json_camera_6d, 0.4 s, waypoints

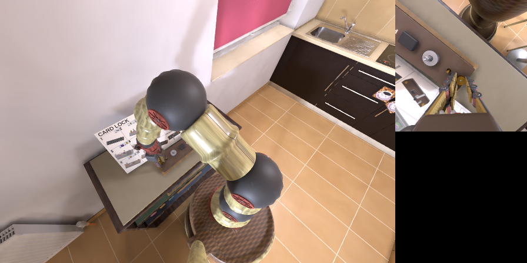R -221 180 869, 0 54 84, -13 83 -54, 22. Base. Camera 905, 0 -54 -84
{"arm": {"position": [-0.221, 0.180, 0.869], "rotation": [0.992, 0.110, -0.066, -0.128, 0.834, -0.537], "gripper": 0.022}, "base": [0.000, 0.000, 0.000]}

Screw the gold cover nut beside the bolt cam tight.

{"arm": {"position": [-0.221, 0.180, 0.869], "rotation": [0.934, 0.298, -0.197, -0.357, 0.782, -0.510], "gripper": 0.014}, "base": [0.000, 0.000, 0.000]}
